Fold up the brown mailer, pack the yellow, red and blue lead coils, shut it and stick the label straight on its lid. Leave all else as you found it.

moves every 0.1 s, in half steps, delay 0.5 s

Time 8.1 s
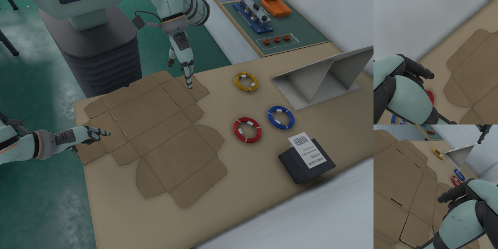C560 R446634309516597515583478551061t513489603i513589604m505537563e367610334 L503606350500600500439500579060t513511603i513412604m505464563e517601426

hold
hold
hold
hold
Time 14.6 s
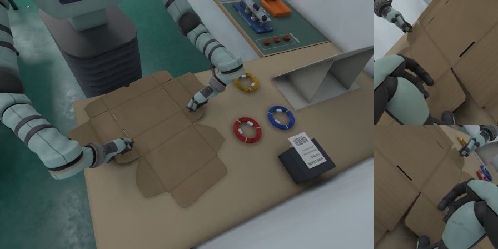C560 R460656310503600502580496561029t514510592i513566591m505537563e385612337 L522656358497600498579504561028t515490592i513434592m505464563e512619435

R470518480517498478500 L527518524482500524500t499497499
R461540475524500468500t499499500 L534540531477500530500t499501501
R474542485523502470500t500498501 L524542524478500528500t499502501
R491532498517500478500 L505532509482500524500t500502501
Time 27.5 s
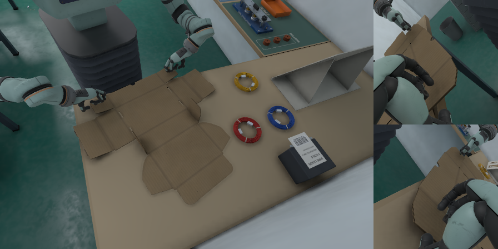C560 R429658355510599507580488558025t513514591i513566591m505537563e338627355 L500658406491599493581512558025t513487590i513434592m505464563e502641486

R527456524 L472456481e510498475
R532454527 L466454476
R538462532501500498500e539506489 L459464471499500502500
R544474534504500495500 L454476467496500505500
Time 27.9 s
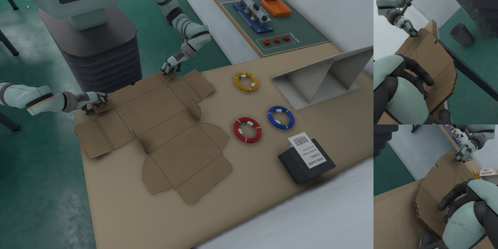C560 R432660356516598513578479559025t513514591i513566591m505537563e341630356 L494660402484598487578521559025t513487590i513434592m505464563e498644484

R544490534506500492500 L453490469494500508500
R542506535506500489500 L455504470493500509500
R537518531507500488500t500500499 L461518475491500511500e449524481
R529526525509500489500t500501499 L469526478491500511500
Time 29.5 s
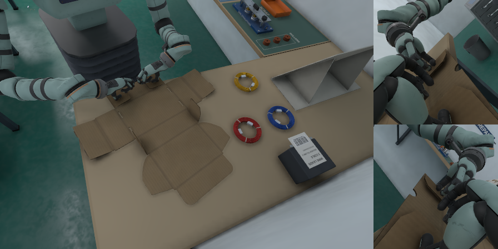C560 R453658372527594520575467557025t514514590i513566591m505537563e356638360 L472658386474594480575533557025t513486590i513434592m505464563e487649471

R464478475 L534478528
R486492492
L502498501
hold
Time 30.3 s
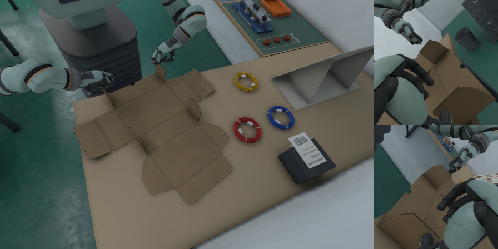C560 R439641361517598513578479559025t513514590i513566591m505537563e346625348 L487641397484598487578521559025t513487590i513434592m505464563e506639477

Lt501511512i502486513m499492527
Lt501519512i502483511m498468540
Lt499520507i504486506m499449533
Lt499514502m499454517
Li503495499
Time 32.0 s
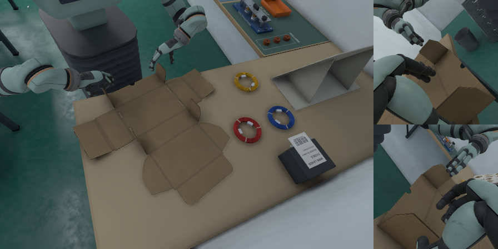C560 R439641361517598513578479559041t514506600i514578603m504540583e346625348 L487641397483598487578521559080t513510603i518411604m503411605e506639477

hold
R514478501496510512500 L513476513500478520500
R528462499492520524500 L524456521499458540500
R540474501488530531500e568458451 L526466522500452546500e463520545
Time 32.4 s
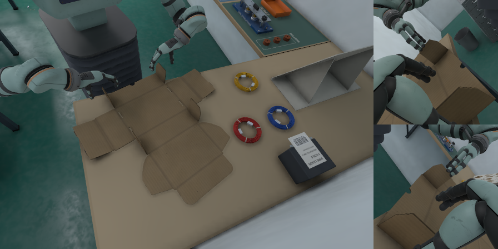C560 R439641361517598513578479559081t514490604i518588604m503585606e346625348 L487641397483598487578521559080t513510603i518411604m503411605e506639477

R547492501485536536500e584462456 L518484519499450547500e440530542
R550500501485536539500e596456461 L509500515499450547500e421536540
R550502498485538539500 L504512511500450546500e406536533
R554504499486538537500 L501518511500450546500e395532528
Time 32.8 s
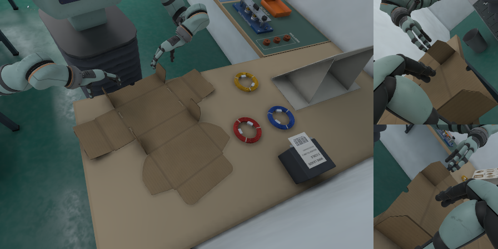C560 R441638361509599509584488553081t513489603i518589604m503589605e351620342 L489637399472594483564532570080t513510603i518411604m503411605e505640482

R560508501488538539500 L499520512499450544500
R570516504491538538500 L499518512499450544500e398514527
R581524510493536535500 L497518510500450546500e417500542
R587532514496530528500 L495522509499450547500e424490550
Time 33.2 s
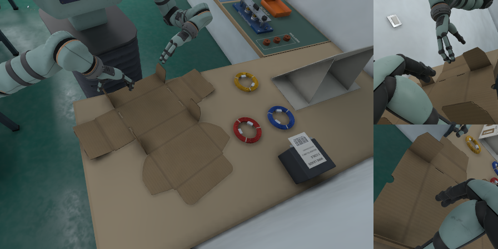C560 R452638360480598499594520527081t513489603i518589604m503590605e371610334 L492636402449580467518547586080t513510603i518411604m503411605e488647491

R582532515499524522500 L489524504497450546500e423484544
R547520511500514513500 L473532489499450544500e412484528
R511506506 L460536479498454542500e408484508
R496500502 L469520484500472526500e441490498
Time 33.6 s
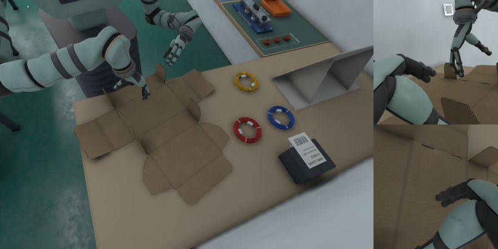C560 R467642360452587502587548499081t513489603i518589604m503590605e398600335 L492640403441560445468545584080t513510603i518411604m503411605e466650498

hold
hold
hold
hold
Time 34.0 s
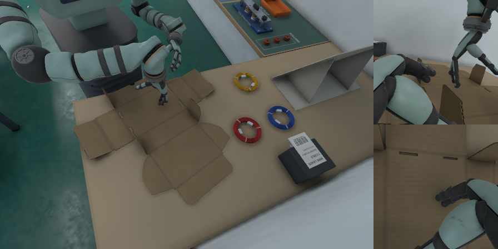C560 R478646363442581507580558489081t513489603i518589604m503590605e413598343 L487647401449539424427527563080t513510603i518411604m503411605e447646505

hold
hold
R497498498 L497498500
hold
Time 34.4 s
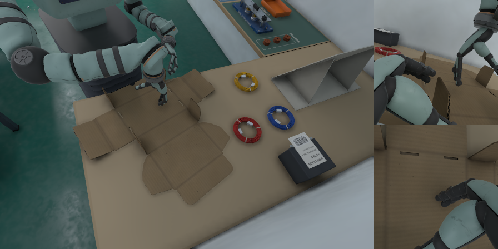C560 R478647363443582507581558489081t513489603i518589604m503590605e413598343 L486648400450538422424524560080t513510603i518411604m503411605e444646505

hold
R499496502
hold
R499506502 L496504499500498500500e502500501
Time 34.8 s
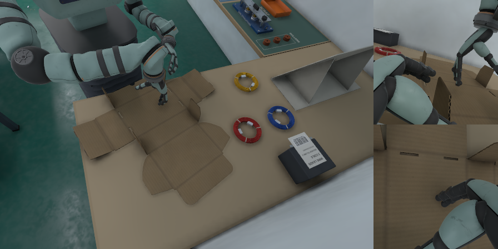C560 R478647362443582507581558489081t513489603i518589604m503590605e412598343 L486648400450538422424524560080t513510603i518411604m503411605e444646505

R500522500501500498500 L491516495502496497500e501498506
R500526500 L492522494505494496500e502498507
R499522502 L497522498505494496500e504498505
R499516502 L501518498505496496500e505500504
R499510502 L504512495504496498500e512502501
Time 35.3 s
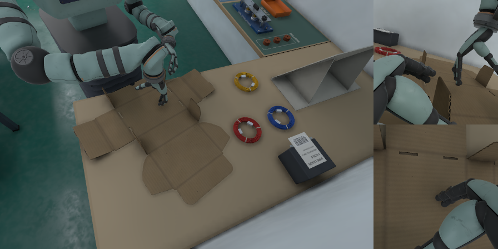C560 R478647362443582507581558489081t513489603i518589604m503590605e412599343 L486648400451538422424524560080t513510603i518411604m503411605e444646505

R496510502 L507496491499502502500e533506503
Ri500502499m501504500 L511472483491508505500e565508507
Rm501505501 L514460475485516509500e589508506
L514458473483522512500e596506496
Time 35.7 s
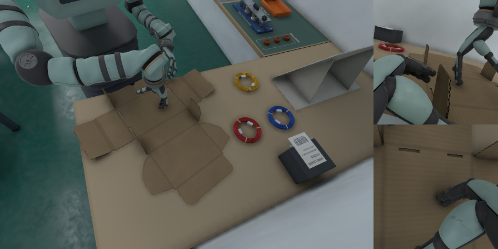C560 R478652362444582508582557489081t513489603i518588605m503587605e412602344 L485654399455542422422524558080t513510603i518411604m503411605e445645506

Ri501504499m501507501 L515462471482524514500
Ri501505498 L516466467482524514500t499497501
Ri501505498m502509500 L518470463485522513500t499495502
Ri500505498m502510499 L521474460489520511500t498493502
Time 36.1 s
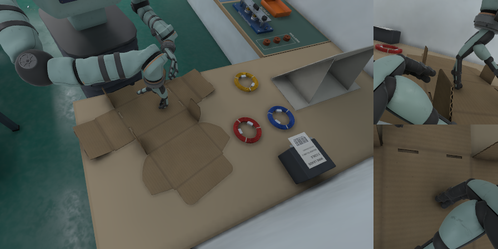C560 R479652362445583508583555489081t513489603i517587605m503586605e412603344 L487649395448536422425524561080t513512603i518411604m503411605e458647507

Ri500502499m502511499 L525480458489520507500t498492503
L525486458489518504500t497491503
Ri500501500m502512499 L526492460492512504500t496491503
Rm502513498 L526498460496508502500t495492502
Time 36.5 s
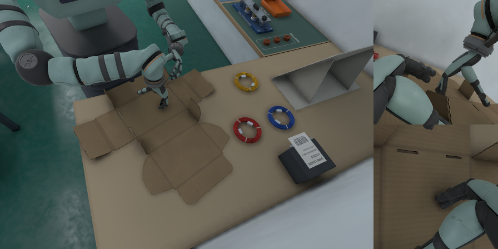C560 R479652362445583507583555489081t513489603i518588605m503586606e412603344 L490642389432520430434525571080t514516601i518411604m503411605e476647502

L525504461497504500500t494493502
Rm502514498 L527510462t493495501
Rm502515497 L520512470t493497500
Rm502515497 L511508486t493499500
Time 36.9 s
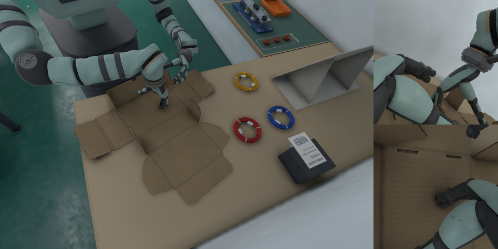C560 R479652362445583507583555489081t513489603i518587605m503586606e412603344 L495639380422512438442527577080t516511603i518411604m503411605e485648491

R492494504m502516497 L502504497t493501499
R490468507m502517497 Lt493503499
R483456519502500501500m502513497 Lt493504498
R466466532500500497500m499496501 Lt492505498
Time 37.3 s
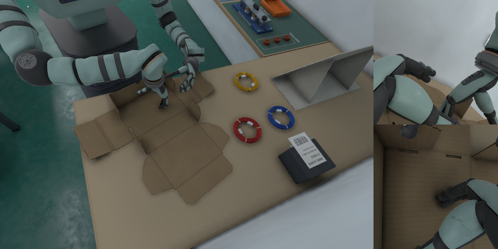C560 R479652362445583507583555489081t513489603i518588604m503586606e412603344 L501641373421511440444527578080t515506605i518411604m503411605e489648481

R455482539499500494500m498489502 Lt493504498
R456490537501500493500m498489502 Lt493505498
R468508528500500490500m499493501 Lt493506497
R482532514499500489500e472542504
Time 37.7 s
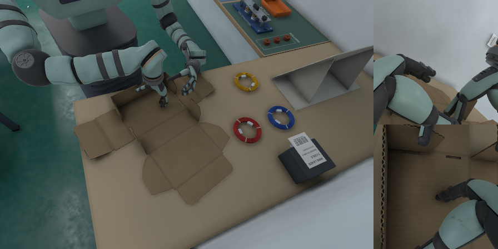C560 R477647364445583508582556489081t513489603i518589604m505602603e411599342 L502641372421511439444527578080t514506605i518411604m503411605e490648481

R494538501499500492500 Lt493506497
R506522489501500496500 Lt493506497
R511514486
R506518492 Lt492506497
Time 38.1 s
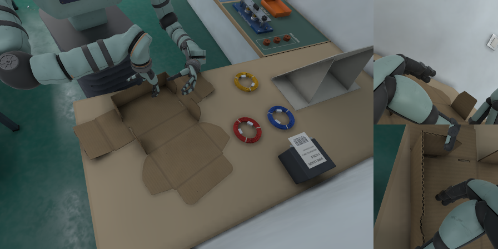C560 R468646371450587506586550488081t513489603i518589604m503591605e404600338 L502641372421511439444527578080t513507604i518411604m503411605e490648481

R500516497
hold
Rt499504501m500503500 L497504500t494506497
Rt499505502 Lt494507497
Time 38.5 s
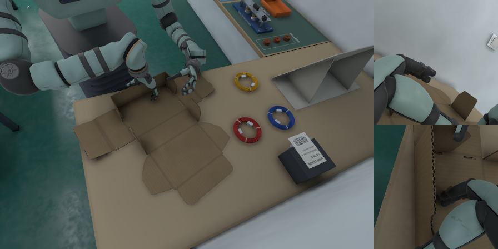C560 R469653370454588507588547489081t513489603i518589604m503590605e401607340 L502641372421511439444527578080t513510603i518411604m503411605e490648481

Rm500504501
Rt499505502m500505501
Rt499506502m500506501 Lt493507497
Rt499507502
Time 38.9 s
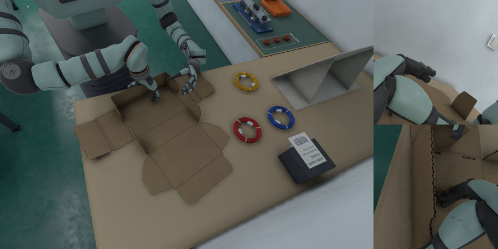C560 R470653370455589506588545488081t513486602i518589604m503587605e401607340 L502641372421511439444527578080t512509604i518411604m503411605e490648481

Rm500507500 L497492500500500500500t497500500i500504501m500504500
Rt499507502 L501462496504498505500t499495501i500505501m500505500
Rm500508500 L511442483511496511500t502495502i500505501m500505500
Rt498505502 L525454461527494524500t502494501i500503500m500504500
Rm499509499 L538472444540492536500t501495502i500504501m500502501e597442476
R497512498 L546482437547490541500t501501500i501500500m500501500e595432462
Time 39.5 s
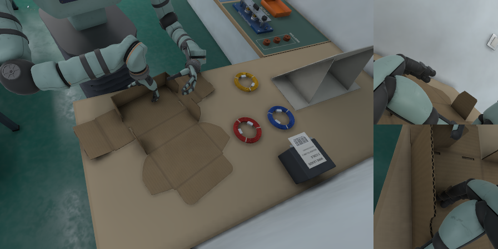C560 R470653370456589506589545488081t513488603i518589604m504587605e401608340 L502641372421511440444527578080t512511603i518411604m503411605e491647481

Rm500509499 L549490437549488541500t501498501i500501500m500501500e583430451
Rt498507502m500510499 L549504439551488539500t500489502i500508501m500505500
L548522441550488536500t500499500i500499500m501500500
Rm499511498 L547548443553490533500t500494501i500504501m500503500
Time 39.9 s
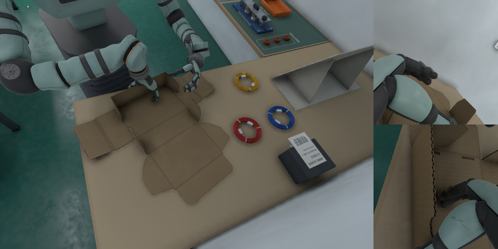C560 R470653370456590506589544488081t513489603i518589604m504587606e401608340 L506631366422510439439507579077t512506604i518417605m503417605e507639479

L541558451548492527500t500505498i500495499m500498500
Rm499512498 L522536472527494514500
hold
Rt498508502m500513498
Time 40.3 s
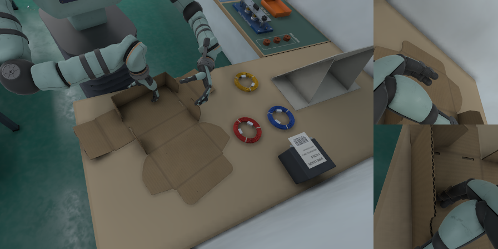C560 R470653370456590506589544488081t513489603i518589604m504587606e401608340 L516631352424509436439460568067t513500606i518422606m503419605e521625466

Lt500501500
hold
Rt498506501m500514497
L501502498
